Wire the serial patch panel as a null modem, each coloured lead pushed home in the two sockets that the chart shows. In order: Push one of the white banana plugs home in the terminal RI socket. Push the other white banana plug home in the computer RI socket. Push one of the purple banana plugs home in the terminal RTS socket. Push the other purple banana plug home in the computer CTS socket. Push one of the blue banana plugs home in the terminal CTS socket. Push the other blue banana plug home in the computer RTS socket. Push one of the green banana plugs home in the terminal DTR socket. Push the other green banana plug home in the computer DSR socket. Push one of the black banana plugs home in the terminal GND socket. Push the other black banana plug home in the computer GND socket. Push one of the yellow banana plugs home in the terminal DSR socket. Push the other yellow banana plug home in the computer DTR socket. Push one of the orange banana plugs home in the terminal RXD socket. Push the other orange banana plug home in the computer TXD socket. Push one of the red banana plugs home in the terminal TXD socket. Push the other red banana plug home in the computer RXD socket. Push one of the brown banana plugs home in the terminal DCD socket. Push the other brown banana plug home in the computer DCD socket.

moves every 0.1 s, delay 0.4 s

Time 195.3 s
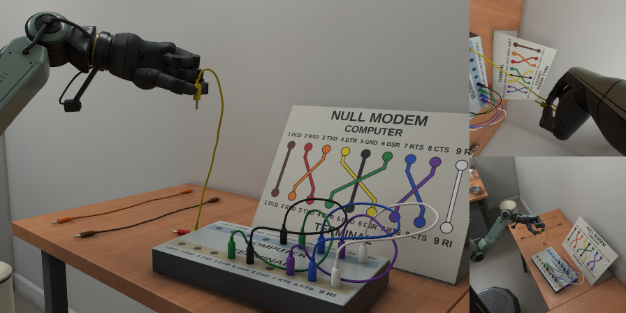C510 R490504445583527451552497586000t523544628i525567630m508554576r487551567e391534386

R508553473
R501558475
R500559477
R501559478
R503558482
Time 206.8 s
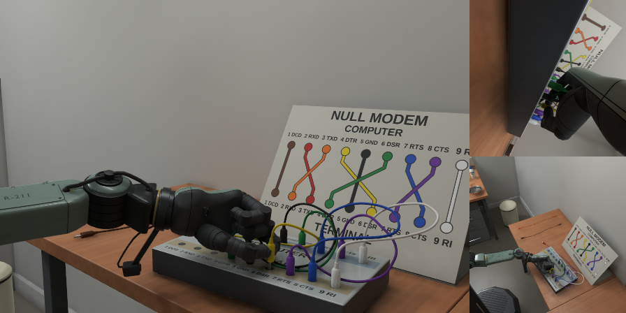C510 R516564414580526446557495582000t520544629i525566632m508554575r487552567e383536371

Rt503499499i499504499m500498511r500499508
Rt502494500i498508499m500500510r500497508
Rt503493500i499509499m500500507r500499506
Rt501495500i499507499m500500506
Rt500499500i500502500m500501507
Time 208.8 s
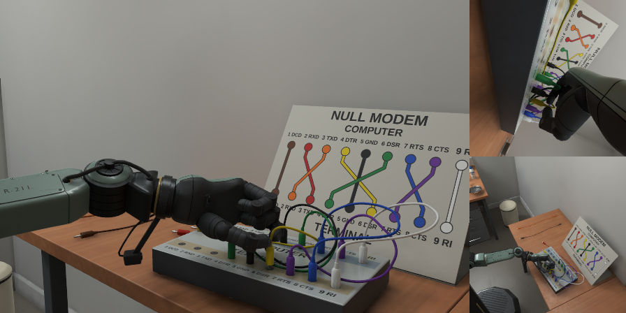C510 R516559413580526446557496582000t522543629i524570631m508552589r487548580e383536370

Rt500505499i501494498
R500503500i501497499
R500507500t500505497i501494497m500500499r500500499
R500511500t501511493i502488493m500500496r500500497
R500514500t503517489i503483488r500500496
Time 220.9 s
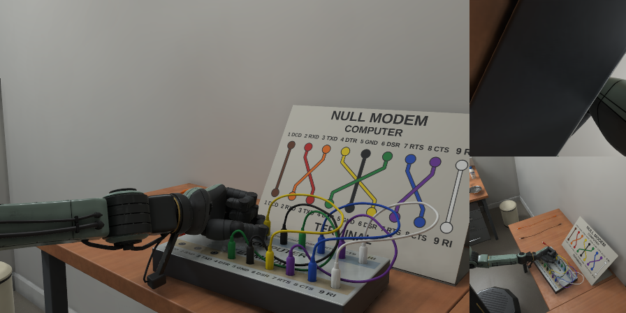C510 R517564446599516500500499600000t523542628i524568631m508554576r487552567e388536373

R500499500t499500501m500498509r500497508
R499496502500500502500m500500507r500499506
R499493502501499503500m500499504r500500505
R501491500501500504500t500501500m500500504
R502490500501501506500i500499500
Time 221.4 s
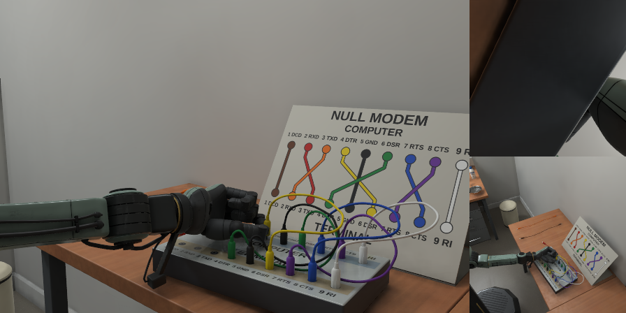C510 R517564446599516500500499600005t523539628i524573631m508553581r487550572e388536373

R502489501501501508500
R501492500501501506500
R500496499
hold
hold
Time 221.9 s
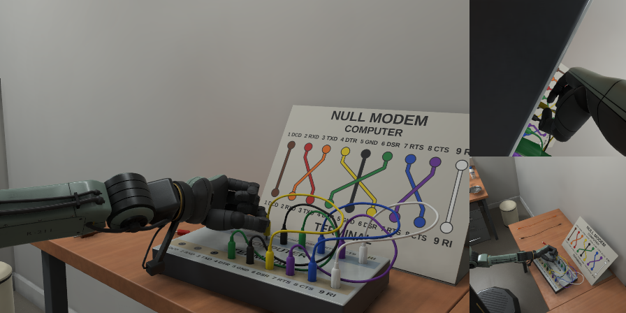C510 R517560446598522501500497600004t522539629i524574631m508552589r487549579e388536373

Rt500503500i501496500
Rt500504500i501495500
Rt500504500i501495500
R500500500t500504500i500495500
Rt500503500i500495500
Rt500503500i501495500
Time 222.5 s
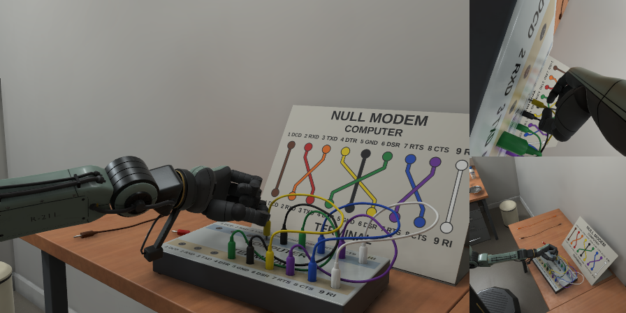C510 R517558446596527500501497600003t522540629i524573631m508552589r487549579e388536373

Rt500504500i501496500
Rt500504500i501495499
R500500500t500504500i500495499
R500501500t500505499
R500503500t501504497i501495497
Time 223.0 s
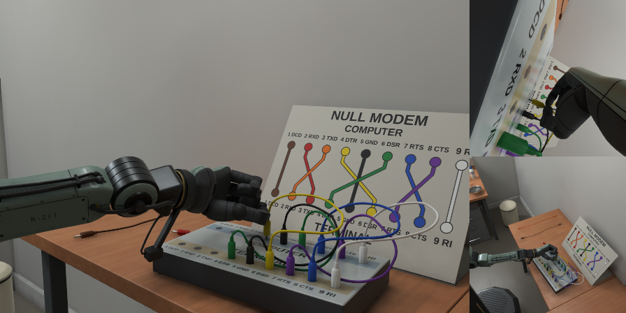C510 R517558446596527500501497600000t522546629i525565631m508552589r487549579e388536373

R500507500t502512493i503489492m500500497r500500497
R500511500500500501500t503518489i504483488m500500496r500500496
R500515500t503519488i504482487
R499517500m500500496r500500497
Rm500500496r500500497
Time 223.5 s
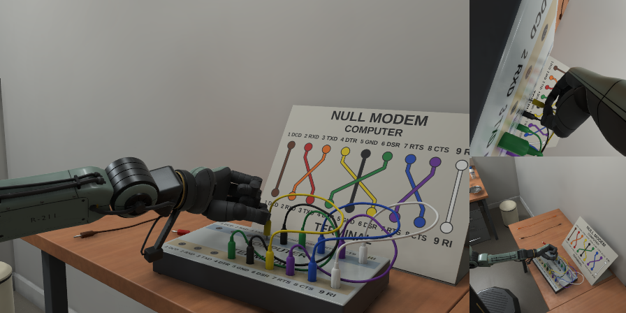C510 R517559446596527500501496600000t522547630i525563632m508552589r487549579e388536373

Rm500500496r500500497
Rm500500496r500500497
Rr500501497
R499512500t502515490i503485489m500500499r500500499
R499506500t501505495i501496495m500500503r500500503
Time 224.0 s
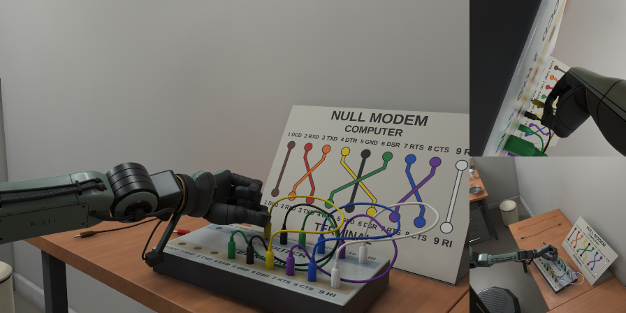C510 R517560446597526500501495600000t522548629i525563631m508552583r487549574e389536374

R499504500t500494498i499507498m500497505r500499507
R499503500t500495500i499508500m500500509r500499507
R496501500t500498501i499503501m499501506r500500506
R493498501t501496502i500504501m499502504r500500503
R496497500t501493501i499505500m500501502
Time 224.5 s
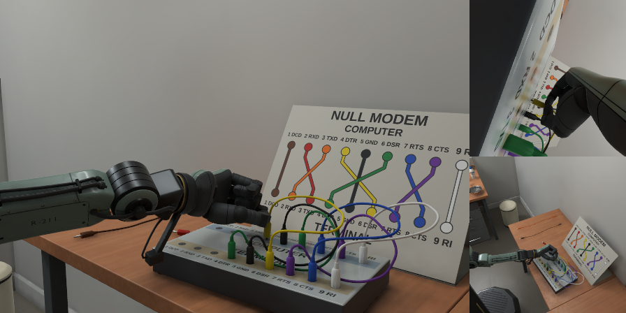C510 R517560446596527500501496600000t522548629i525563631m508552580r487549572e389536373

R504496500i499506500
R507497500
R504499500
hold
Rt500502500i500499500
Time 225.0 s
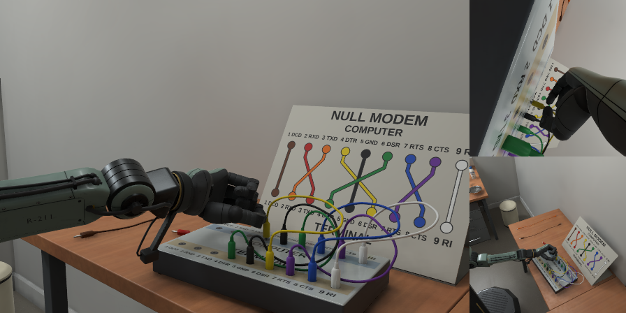C510 R515559446596528500501497600001t522542629i524571631m508552589r487548580e387536373

Rt500506500i501496500
Rt500507500i501495500
Rt500505500i501495500
Ri501495500
Rt500502500i501495500
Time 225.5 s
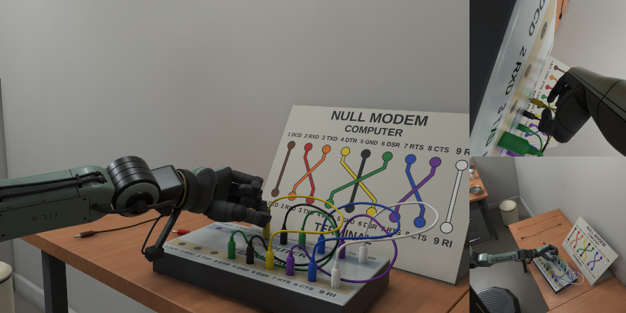C510 R517559446596528500501496600007t522538629i524575631m508553590r487548580e389536373

Rt500503500i500495500
Rt500504500i500495500
Rt500505499i500495499
Rt500505499i501495498
Rt500506499i501495498
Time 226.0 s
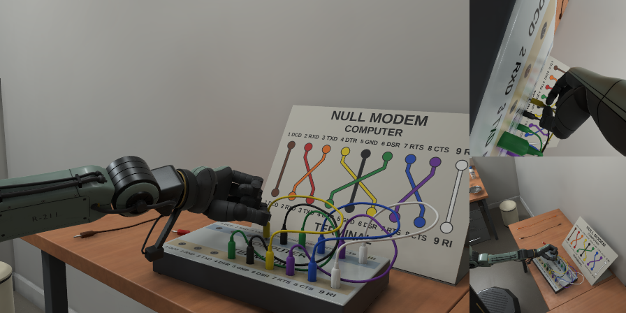C510 R517559446596528500501496600000t523544629i525567631m508553590r487548580e389536373

R500503500t500504497i501495497m500500499r500500499
R500507500t501511493i502489493m500500496r500500497
R500511500t502517489i503483489r500500496
R499515500t503518489i504482489m500500496
R499515500m500500496r500500496
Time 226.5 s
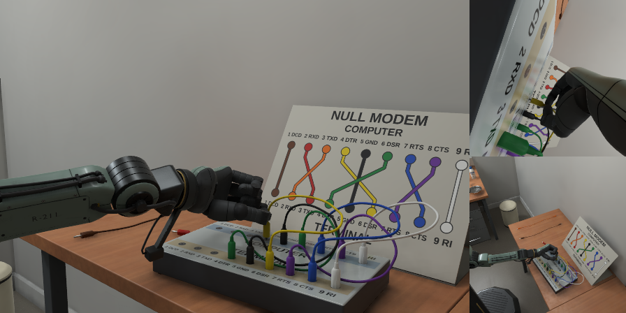C510 R517559446596528500501496600000t522548630i525564632m508553590r487548580e389536373

Ri503483489m500500496
Rt503514492i503486492m500500496r500500497
Rt502511493i502488493m500500496r500501497
Rt502508495i502491495
Rt501506497i501494497m500500499r500502499
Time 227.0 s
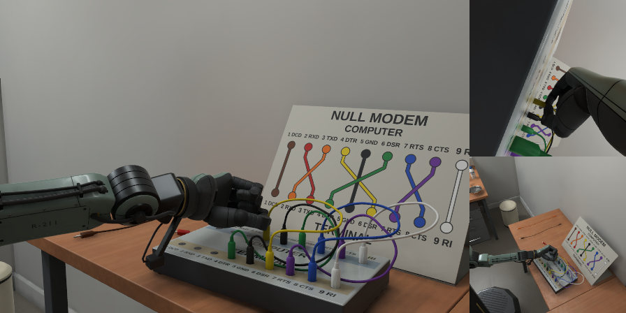C510 R517561446596527500501496600000t522549629i525563631m508553584r487548575e389536374

R499511500t500505498i499495498m500500502r500501501
Rm500500504r500500502
R499506500t501504498i500496498r500499503
R500500501t501499499i499502499r500499504
R501498501t501493499i499508499m500500503r500499506
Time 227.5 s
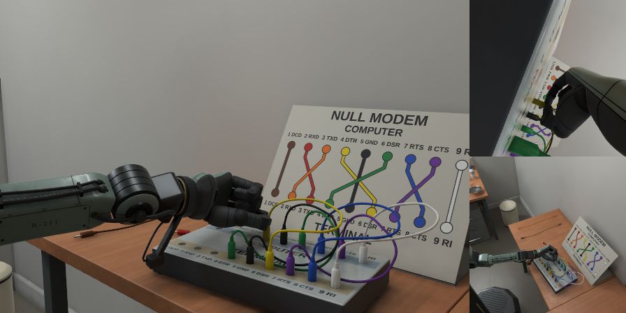C510 R517561446596527500501496600000t522547629i526563631m508553580r487550571e389536374

R500499500t501496500i499507500r500499505
R497498500t501499500i499502500
R494496500t501498500i500502500m499500503
R490490500t500495500i499505500
R486482500t500494500
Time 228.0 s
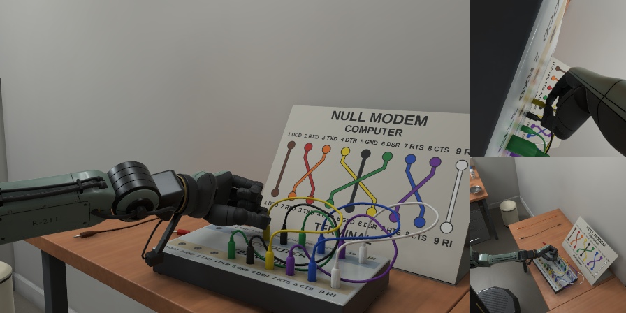C510 R517561446596528500501496600000t522544628i524568630m508553584r487549577e389536373

R477475505499498503500m500500502
R466471511496496508500i500501500
R461476516494495513500
R462487520493493516500
R463495524492492518500
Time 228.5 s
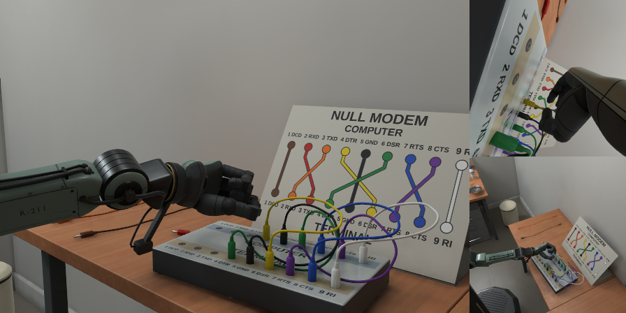C510 R512555446596529500501497600006t522539629i524575631m508553588r487548579e385536372

R462497526491492520500
R461497527491491521500
R459497528491490522500
R458498529491490522500
R457501531491491522500
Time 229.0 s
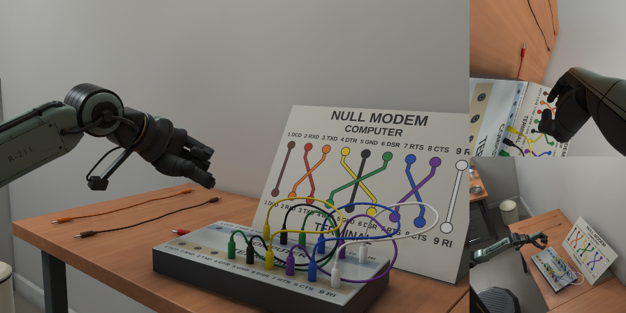C510 R490547457584554506488508599007t522537629i524575631m508552589r487548579e384536372

R455504532491491523500
R453506533491490522500
R453508533491491521500
R453510533492492520500
R454512533493492520500
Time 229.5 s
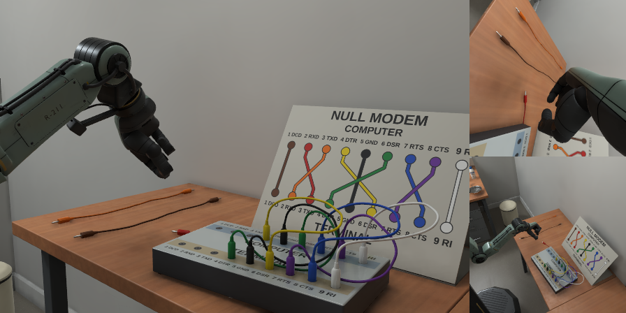C510 R466548473555583506467516593007t522537629i524575631m508552589r487548579e395534385

R454513532493491519500
R453514532493491519500
R453515533493492519500
R457517531493493518500
R466518524494494516500
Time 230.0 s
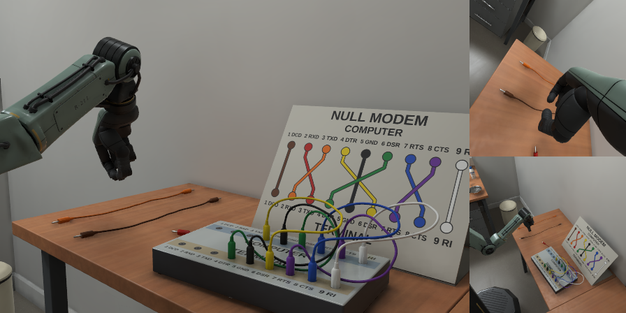C510 R439554490521598497447514584007t522537629i524575631m508552589r487548579e403528402

R474519519495494514500
R479519516496495512500
R484518513497496510500
R488515510498497508500
R494508505499498505500
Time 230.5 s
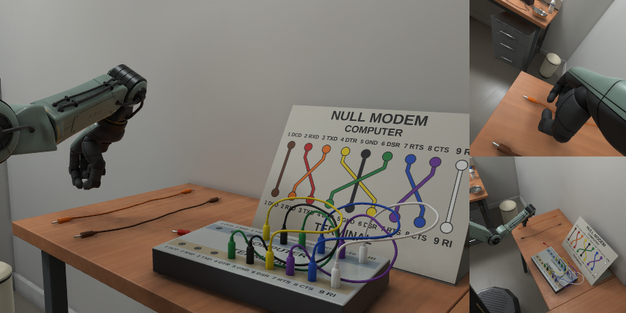C510 R415564505491598483433507574007t522538629i524575631m508552589r487548579e405519418

hold
R500500499
hold
R499502499
R496509496501499500500
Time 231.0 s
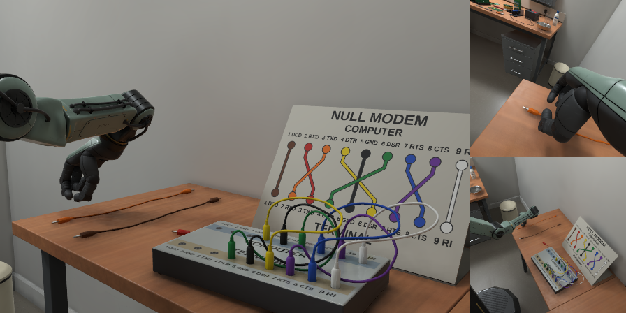C510 R408571510479595477428501569007t522538629i524575631m508552589r487548579e408511428

R492517491
R491520489501499500500
R492520491501498500500
R495517495
R498513498
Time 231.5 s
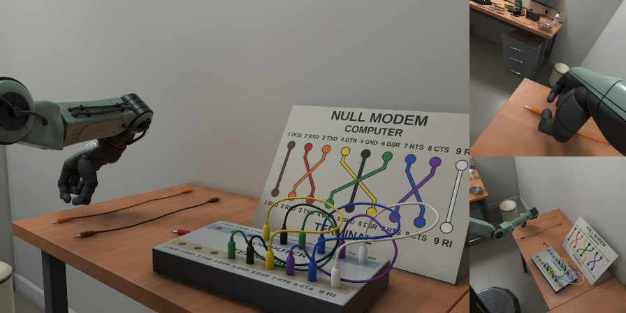C510 R407574508479595478427500569007t522538629i524575631m508552589r487548579e408513427

R500507499
hold
hold
Rt499502501i500498500
Rt500504501i501495500
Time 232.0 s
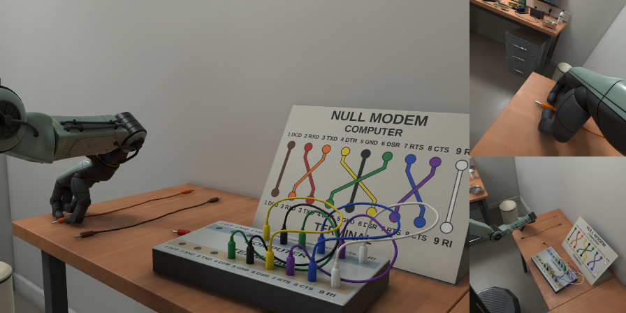C510 R404582505479595478426499567007t523538628i524575631m508552589r487548579e406515424

hold
R499502500i501495500
Rt499502500i500495500
Rt499499500i500495500
Rt500502499i500497498
Rt501509495i502492494m500500497r500501497
